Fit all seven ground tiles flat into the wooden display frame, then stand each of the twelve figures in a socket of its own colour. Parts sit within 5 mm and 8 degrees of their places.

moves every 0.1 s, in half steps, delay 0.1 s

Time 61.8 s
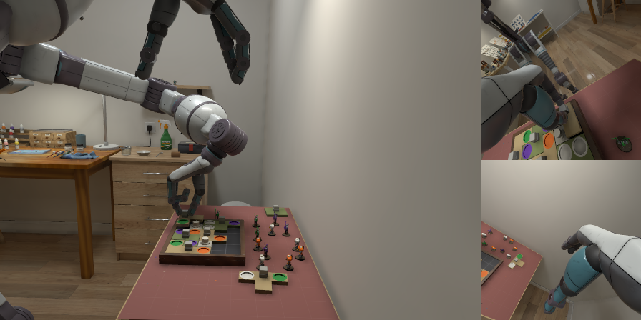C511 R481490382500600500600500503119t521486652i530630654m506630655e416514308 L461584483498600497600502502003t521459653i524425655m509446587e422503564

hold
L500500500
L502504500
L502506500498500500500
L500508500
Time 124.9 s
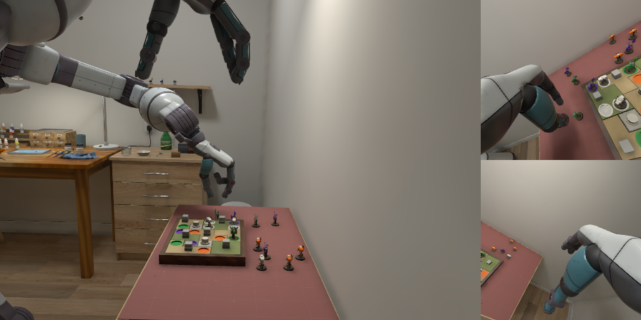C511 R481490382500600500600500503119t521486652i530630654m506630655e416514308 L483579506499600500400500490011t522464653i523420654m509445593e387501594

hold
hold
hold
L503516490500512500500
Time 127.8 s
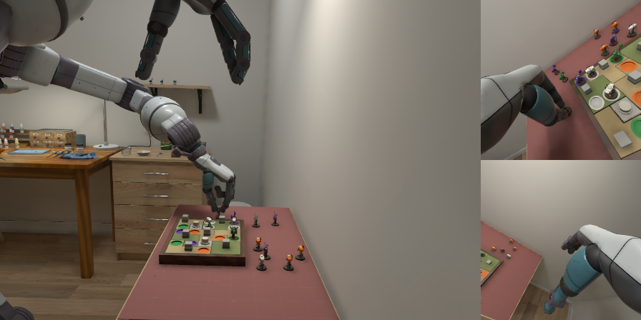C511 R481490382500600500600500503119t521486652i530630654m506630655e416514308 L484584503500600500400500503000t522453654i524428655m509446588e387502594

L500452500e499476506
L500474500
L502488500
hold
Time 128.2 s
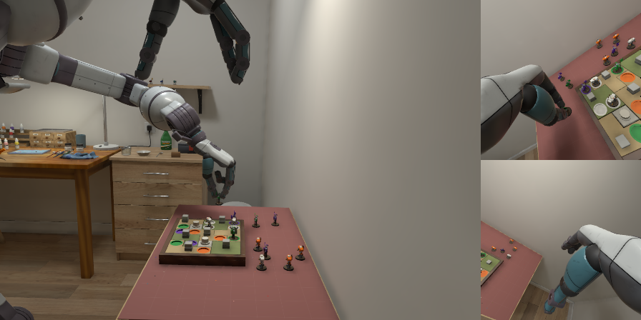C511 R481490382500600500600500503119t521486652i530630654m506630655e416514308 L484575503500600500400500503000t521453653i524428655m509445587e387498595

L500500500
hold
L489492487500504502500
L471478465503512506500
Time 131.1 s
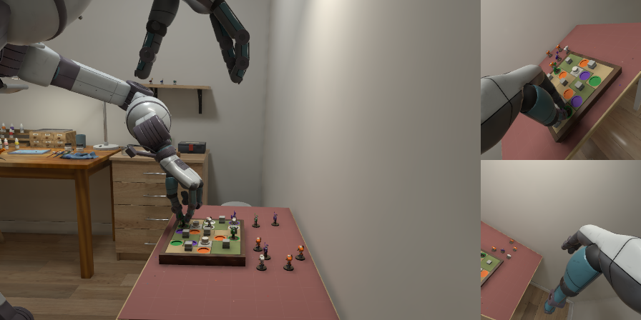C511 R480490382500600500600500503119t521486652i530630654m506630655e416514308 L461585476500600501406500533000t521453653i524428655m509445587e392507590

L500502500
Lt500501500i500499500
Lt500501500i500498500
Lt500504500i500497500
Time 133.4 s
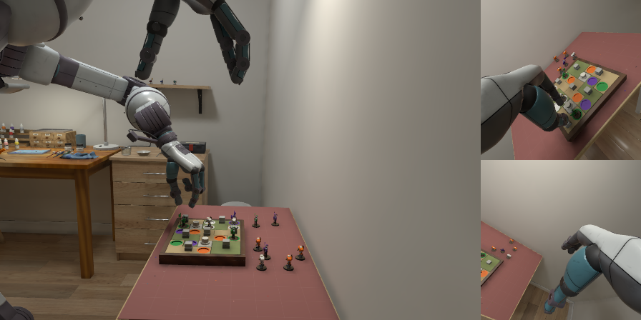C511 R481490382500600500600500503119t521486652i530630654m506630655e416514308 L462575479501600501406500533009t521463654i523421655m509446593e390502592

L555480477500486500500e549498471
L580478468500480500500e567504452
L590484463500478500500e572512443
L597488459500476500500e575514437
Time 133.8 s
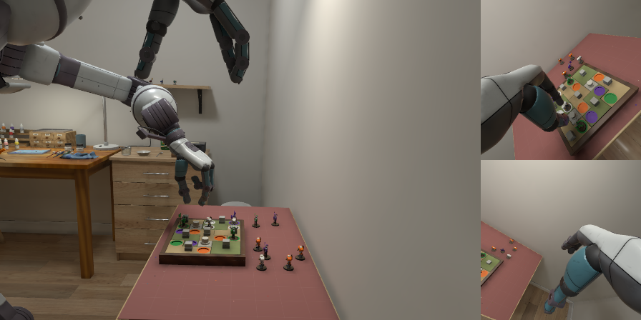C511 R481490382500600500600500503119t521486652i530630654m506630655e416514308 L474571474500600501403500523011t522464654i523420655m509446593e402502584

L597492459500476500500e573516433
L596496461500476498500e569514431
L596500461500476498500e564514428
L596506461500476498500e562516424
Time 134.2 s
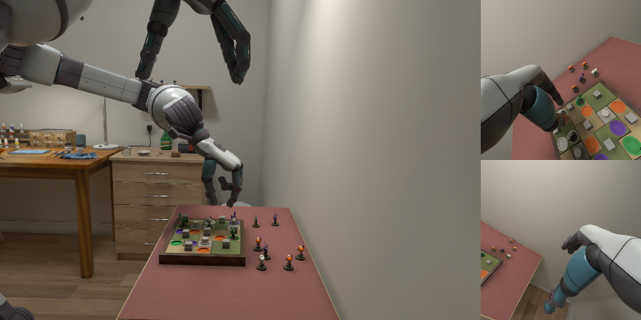C511 R481490382500600500600500503119t521486652i530630654m506630655e416514308 L494570466499600500400499506011t522464654i523420655m509445593e416505570

L592510461500476498500e556516423
L576524467500480498500e543520432
L557532476500486498500e529520449
L529544489e513524469
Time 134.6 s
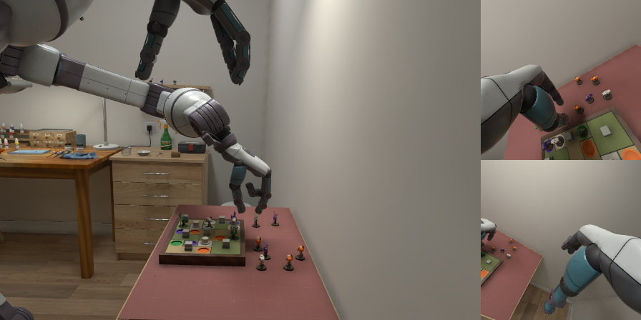C511 R481490382500600500600500503119t521486652i530630654m506630655e416514308 L512573459499600500400499491011t522464654i523420655m509445593e426508556

L508546499e501524488
L500530502e496514498
hold
hold
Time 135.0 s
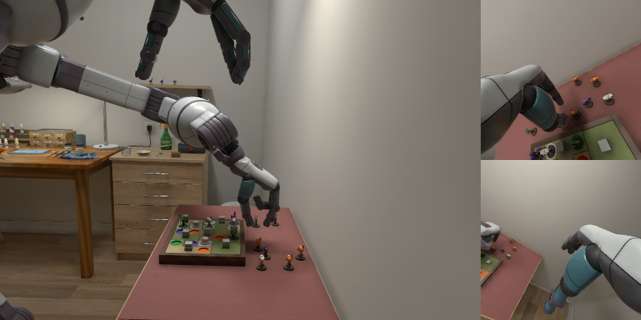C511 R481490382500600500600500503119t521486652i530630654m506630655e416514308 L514580458499600500401499490011t522464654i523420655m509445593e426511555

hold
L501518492500506498500
L504534484500510498500
L501544486500510500500
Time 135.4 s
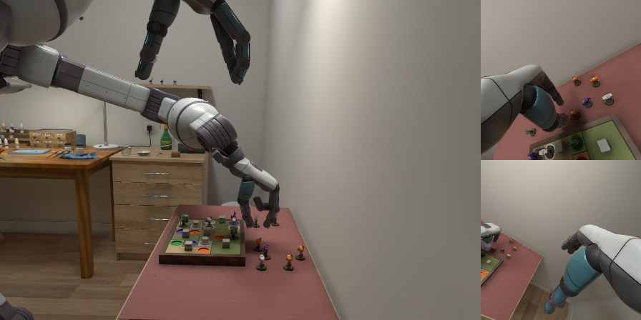C511 R481490382500600500600500503119t521486652i530630654m506630655e416514308 L514582457500600500400500492011t522464654i523420655m509445593e426513554

L501538492500506500500
L500532498
L500524498
L500512500e500500500
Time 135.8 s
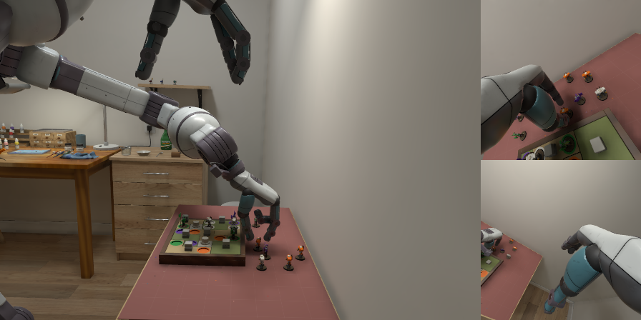C511 R481490382500600500600500503119t521486652i530630654m506630655e416514308 L514590456500600500400500496011t522464654i523420655m509445593e426517552

hold
hold
Lt500497500i500502500
Lt500494500i501506500
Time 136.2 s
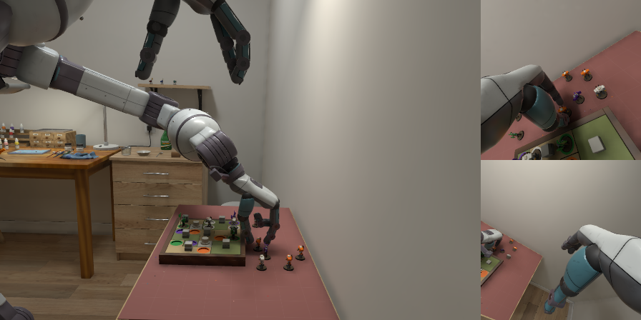C511 R481490382500600500600500503119t521486652i530630654m506630655e416514308 L514591456500600500400500496010t522464654i523420655m509445593e426516552

hold
Lt500494500i501506500
Lt499495500i500506500
Lt499495500i500505500
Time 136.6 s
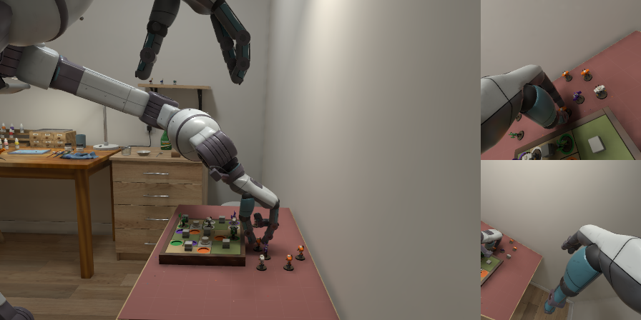C511 R481490382500600500600500503119t521486652i530630654m506630655e416514308 L514591456500600500400500496000t522457654i524427655m509445593e426516552

Lt500499499i500502499
Lt501497498i501503498m500500498
L500498500m500500496
L500484500t501495499i501504499
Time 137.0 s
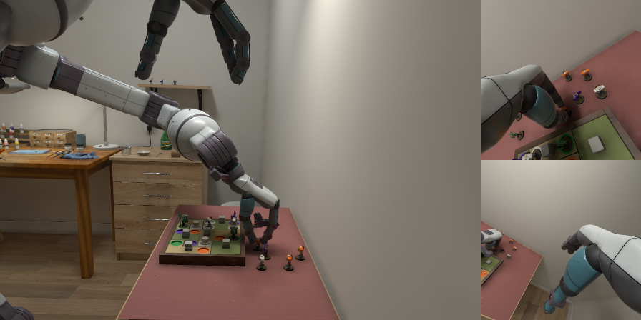C511 R481490382500600500600500503119t521486652i530630654m506630655e416514308 L514590456500600500400500496000t522457653i524428655m509445591e426516552

L500464500m500500497
L500442500
L498432498e507466509
L500440498e507468507
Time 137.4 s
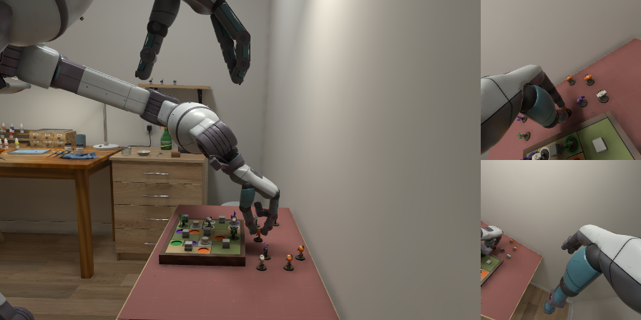C511 R481490382500600500600500503119t521486652i530630654m506630655e416514308 L514580456501600500400501496000t522456653i525428655m509445588e427512554

L500460500e504478504
L500484500
hold
L500502500
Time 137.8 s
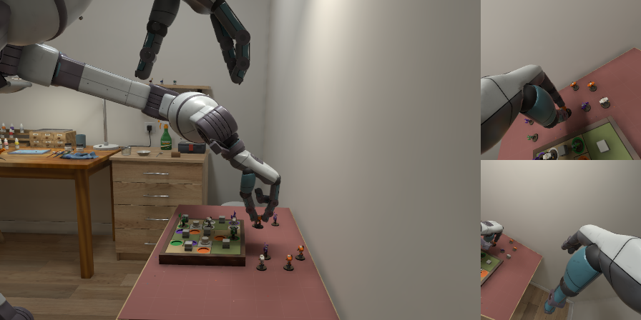C511 R481490382500600500600500503119t521486652i530630654m506630655e416514308 L514575455500600500400500496000t522456653i525428655m509445588e427509554

hold
hold
hold
L471488507498498502500
L442478516495494506500
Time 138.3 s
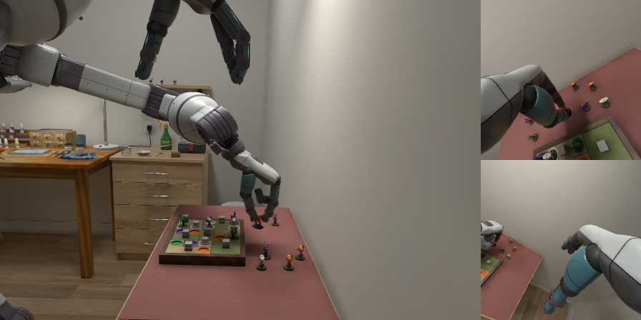C511 R481490382500600500600500503119t521486652i530630654m506630655e416514308 L513574456500600500400500495000t522456653i525428655m509445588e426509555

L417474524493492507500e469492551
L405480527493490507500e465492553
L399488526493490507500e458496554
L399496526493490509500e455502552
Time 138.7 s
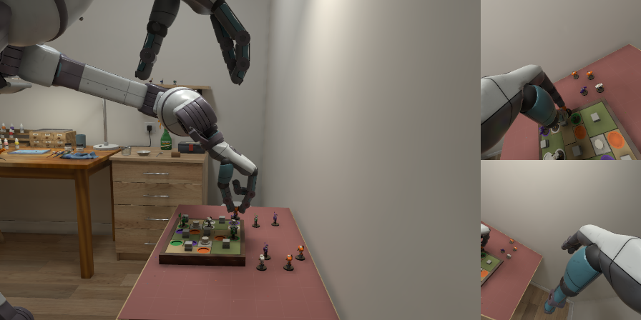C511 R481490382500600500600500503119t521486652i530630654m506630655e416514308 L494570461496600494401496489000t522456653i525428655m509445588e419508566

L401506528491490511500e453506550
L403512526491490511500e453508548
L419524522493490509500e460510536
L440534516
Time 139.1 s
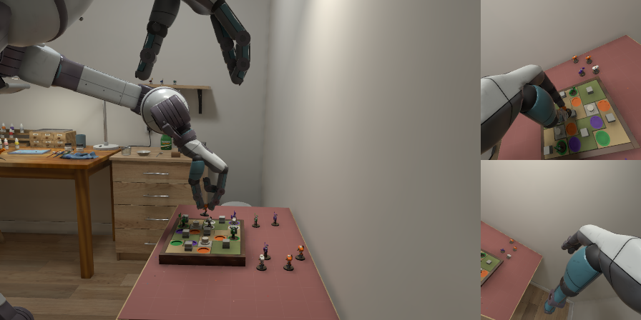C511 R481490382500600500600500503119t521486652i530630654m506630655e416514308 L475572465491599488402489482000t522456653i525428655m509445588e409510576

L467544509498496504500
L488546503
L500536500500500502500
L500524500
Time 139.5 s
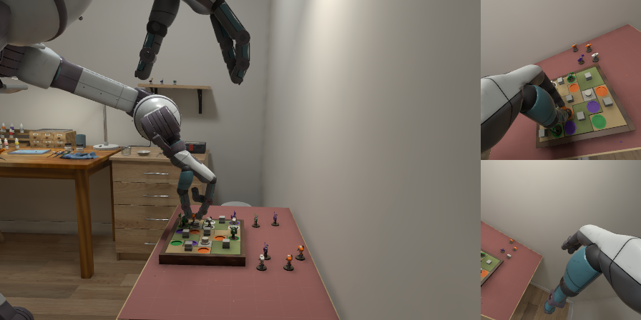C511 R481490382500600500600500503119t521486652i530630654m506630655e416514308 L470581466490599487403487481000t522456653i525428655m509445588e406514577

L500512500
hold
hold
hold
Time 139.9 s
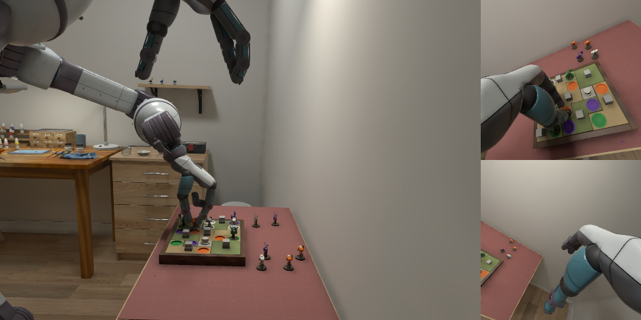C511 R481490382500600500600500503119t521486652i530630654m506630655e416514308 L470582466489599487403487481000t522456653i525428655m509445588e406514577

L504504500502498500500
L506508503
L509512507
L509512509502500498500
L502508504509500491500
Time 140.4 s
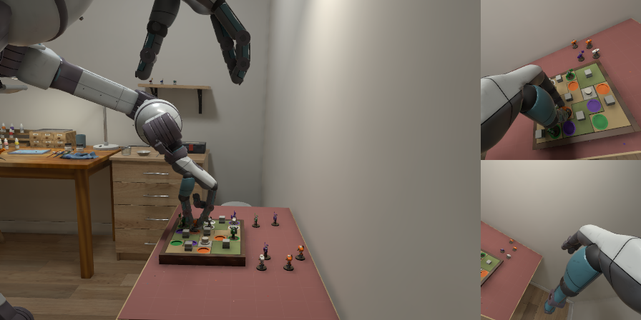C511 R481490382500600500600500503119t521486652i530630654m506630655e416514308 L472584467490599488403487480000t522456653i525428655m509445588e406515576

L494504495516500483500e516506483
L489502489518500480500
L491502487518500482500t501497499i500504499m500500499
L493502491t500499500i500501500
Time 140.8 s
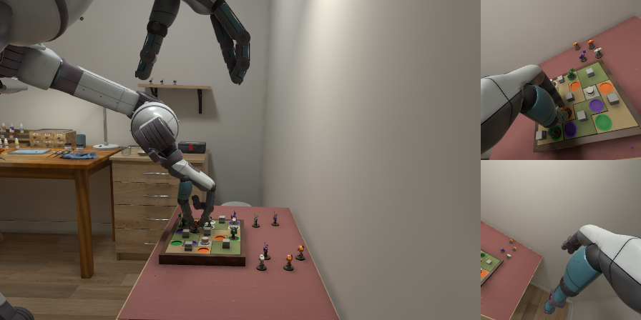C511 R481490382500600500600500503119t521486652i530630654m506630655e416514308 L471585467500600498402500479000t522456653i525428655m509445588e409517572

L498500498506500497500t500501500i500499500m500500501
L500500502m500500501
L500500500500500500500t500501500i500499500
Lt500501500i500499500
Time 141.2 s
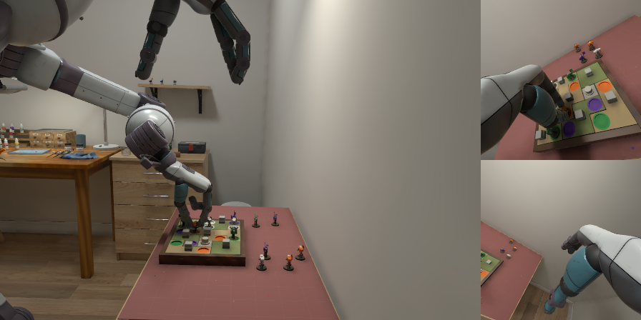C511 R481490382500600500600500503119t521486652i530630654m506630655e416514308 L471585466503600502402504480001t522457653i524426655m509445588e409518571

Lt500503500i500497500
Lt500505500i499495500m500500501
Lm500500503
Lm500500504
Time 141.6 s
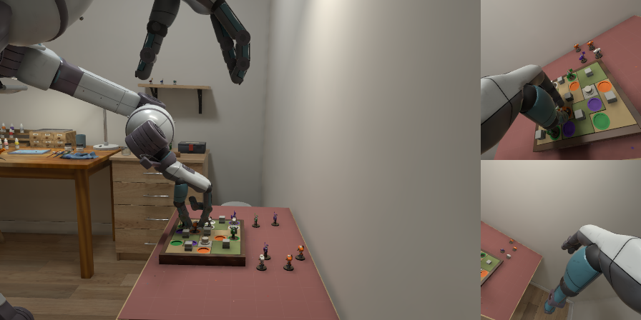C511 R481490382500600500600500503119t521486652i530630654m506630655e416514308 L471585466503600501402504480006t521461653i524423655m509445589e409518571

hold
hold
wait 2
L500498500
hold
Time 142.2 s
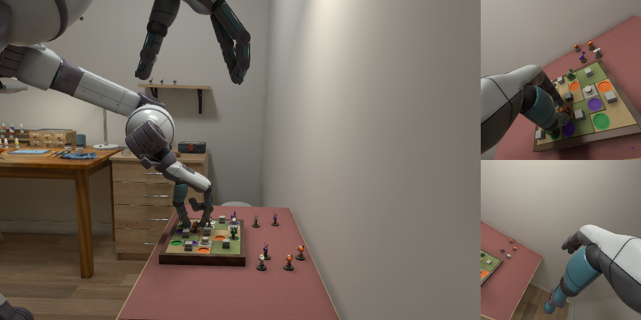C511 R481490382500600500600500503119t521486652i530630654m506630655e416514308 L471585466503600501402504480008t521462653i523421655m509445592e409518571

L500492500m499500501
L500478500
L500460502
L497452512e501470512
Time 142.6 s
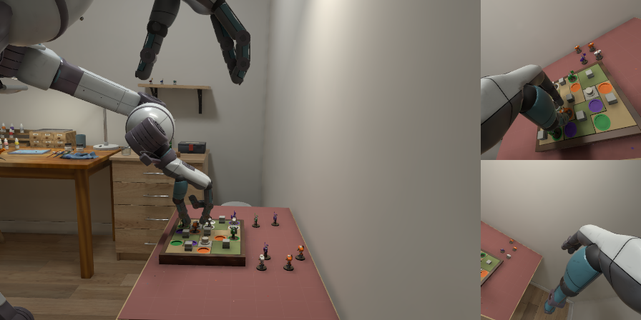C511 R481490382500600500600500503119t521486652i530630654m506630655e416514308 L471581466503600501402504479008t521462653i523421655m508445593e410516572

L494456520
L496472518
hold
hold
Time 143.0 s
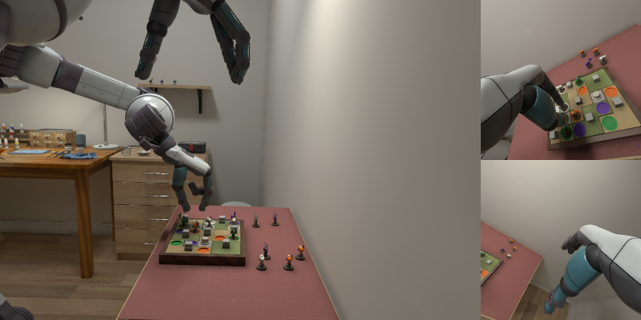C511 R481490382500600500600500503119t521486652i530630654m506630655e416514308 L470574469504600501402504480008t521462653i523421655m508445593e409512575

hold
hold
L525490488500498500500t500501500
L553482477500496502500t500502500i500499500
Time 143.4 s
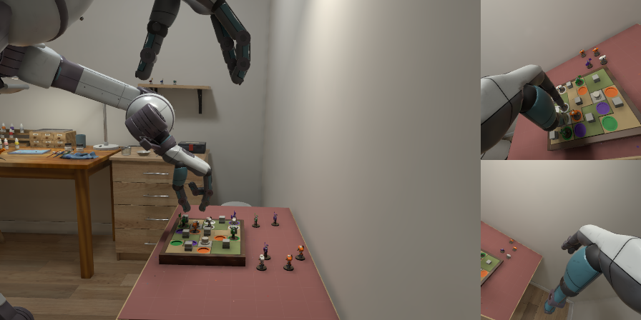C511 R481490382500600500600500503119t521486652i530630654m506630655e416514308 L472574469503600501402504479009t521462653i523421655m508445593e410512574

L574478465500494502500e549494453
L584484460500494502500e552492445
L589486457500494500500e552494441
L589490457498494500500e548498439
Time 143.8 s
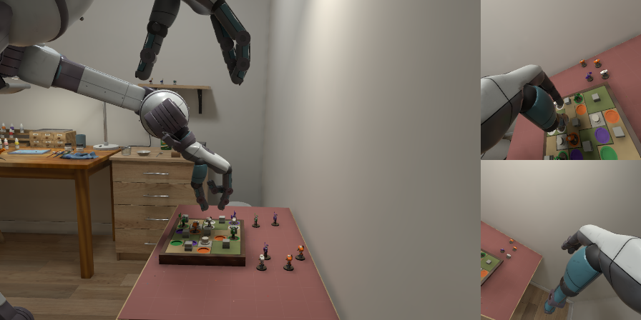C511 R481490382500600500600500503119t521486652i530630654m506630655e416514308 L488570461502600501403502475011t521464653i524420655m508445593e420511563

L587498458498494500500e545502436
L590502461500494500500e543502434
L591506459500494500500e541502432
L587512458498494500500e537504431
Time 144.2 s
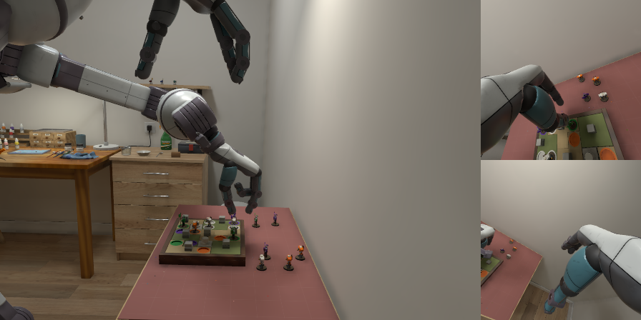C511 R481490382500600500600500503119t521486652i530630654m506630655e416514308 L506571453500600501404500471011t521464653i524420655m508445593e430511550

L572520467498494500500e528508442
L551534477e517514455
L525544488e505522474
L510542499e497520490
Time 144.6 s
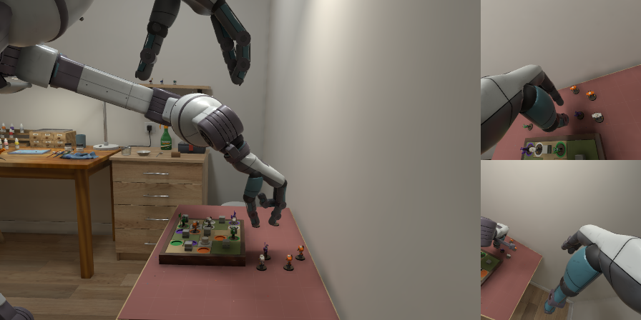C511 R481490382500600500600500503119t521486652i530630654m506630655e416514308 L518576447499600500405499468011t521464653i524420655m508445593e434513540

L500530502
hold
hold
hold
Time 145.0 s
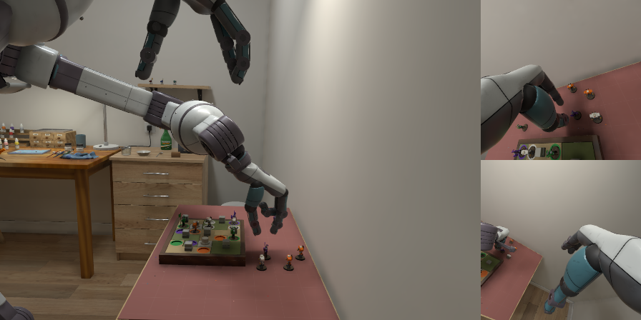C511 R481490382500600500600500503119t521486652i530630654m506630655e416514308 L518580447500600500405500468011t521464653i524420655m508445593e433515540

L503518490500508498500
L506534482500516498500
L504542482500514500500
L503536490498508500500
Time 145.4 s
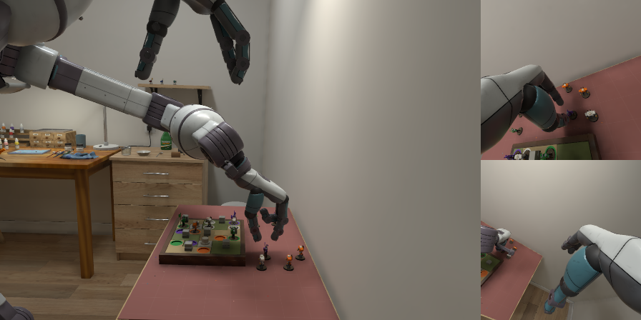C511 R481490382500600500600500503119t521486652i530630654m506630655e416514308 L519585445500600501403500475011t521464653i524420655m508445593e433517538

L500532498e496510498
L500524502
L502510500
hold
